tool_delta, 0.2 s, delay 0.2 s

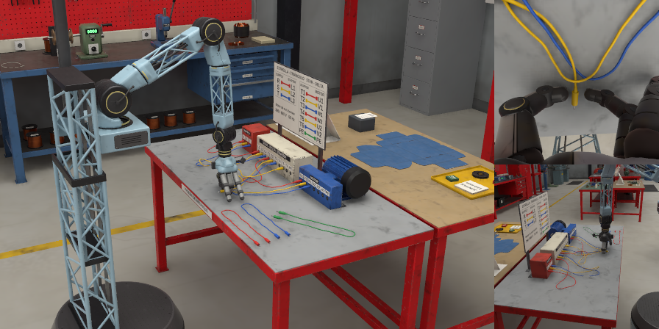R -97 1218 2667, 2 100 -3, 38 -4 -92, 26, tips 0 -26 158, 30 125 157, 0 23 160, -30 124 157. Camera 1222, 0 38 93, 100 0 0

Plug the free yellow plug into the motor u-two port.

R507500503500500500501t500500500i500500500m500500500r500500500
